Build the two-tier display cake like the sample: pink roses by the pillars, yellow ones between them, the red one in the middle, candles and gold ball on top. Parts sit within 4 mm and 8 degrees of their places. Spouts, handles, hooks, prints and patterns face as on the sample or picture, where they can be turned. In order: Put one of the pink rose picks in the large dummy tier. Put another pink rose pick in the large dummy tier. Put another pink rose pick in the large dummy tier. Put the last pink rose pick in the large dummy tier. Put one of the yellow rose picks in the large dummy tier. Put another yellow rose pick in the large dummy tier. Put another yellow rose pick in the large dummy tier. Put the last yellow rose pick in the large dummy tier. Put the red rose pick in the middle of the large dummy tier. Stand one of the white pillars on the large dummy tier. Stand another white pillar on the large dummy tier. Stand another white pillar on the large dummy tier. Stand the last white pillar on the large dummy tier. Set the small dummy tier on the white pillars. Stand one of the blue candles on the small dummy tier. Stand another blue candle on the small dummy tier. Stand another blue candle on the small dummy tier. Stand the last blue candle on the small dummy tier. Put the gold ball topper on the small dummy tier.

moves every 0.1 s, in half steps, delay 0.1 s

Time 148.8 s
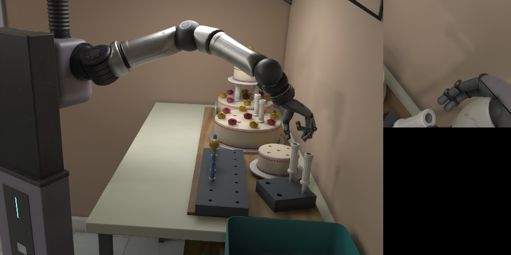C519 R574591504500600500600500501030t513518605i520561605m506561605r492534555e498531550

hold
R498498504
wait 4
R498512501
R498524501t500506500i500495500m500496500
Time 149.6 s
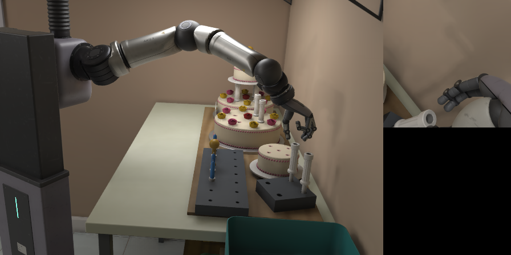C519 R574591504500600500600500501030t513518605i520561605m506561605r492534555e498531551

R498534501t500507500m500495500
R500534500t500507500i500494500m500495500
R498524501t500506500i500494500m500495500
Rt500501500i500499500m500499500
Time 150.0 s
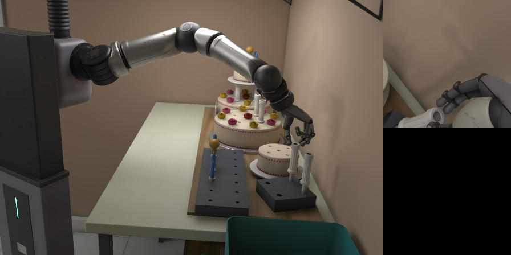C519 R574596504501600500600499501020t513524605i520556606m506556605r492534555e498532550

Rt500510497i499496499m500497499r500500499
Rt501519493i499493497m499493497r500500497
Rt502524491i499489496m499490496
Rt502522491
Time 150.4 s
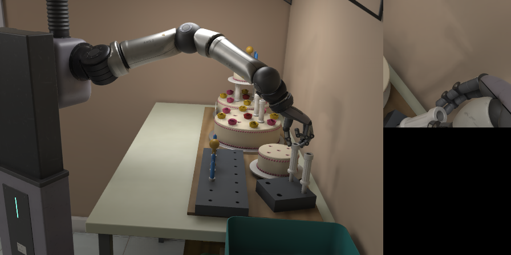C519 R574596504501600500600499501017t513526604i520554605m505556605r492534554e498533550

Rt502521492i498489497m500489496r500500498
Rr500500498
Rr500500498
hold
R500500500r500500498
R500486500
R498468501
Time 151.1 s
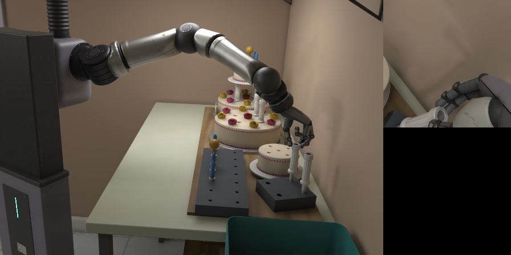C519 R574596504501600500600499501016t513526604i520554605m505556605r492534550e498532550

R498448501r500501498
R495424510500498500500e492480514
R490404525500494500500
R483398551500486500500
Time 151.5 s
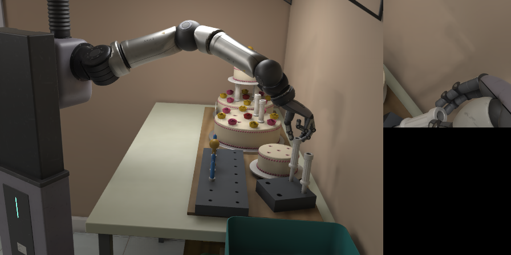C519 R574588505500600500600500502016t513526604i520554605m505556605r492535548e497529552

R476408582500476500500i498489496r500501499
R468428610500468500500
R464446627500464500500e463456576
R461460636501462502500e459462578
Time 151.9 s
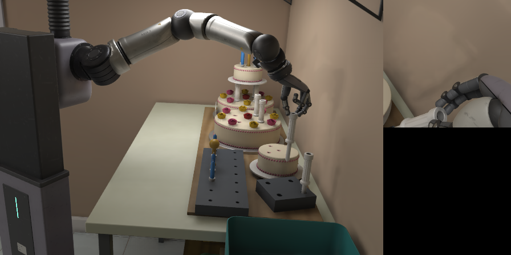C519 R571574518501600500599499515016t513526604i520554605m505556605r492536547e491520562

R460470639501460502500e457470577
R460476639501460502500
R460480639500460500500
R460482639500460500500
